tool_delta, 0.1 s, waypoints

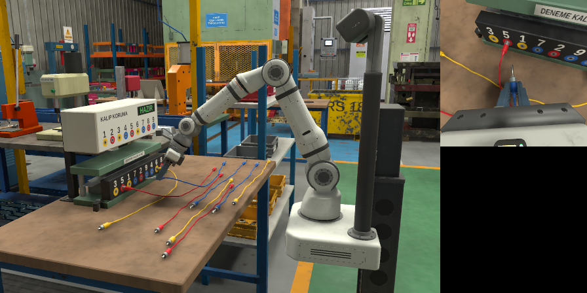R -236 432 1432, -54 84 -3, -6 0 100, 14. Base. Camera 1381, 0 22 98, 100 1 0

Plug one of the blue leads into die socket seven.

R509529511482500529486
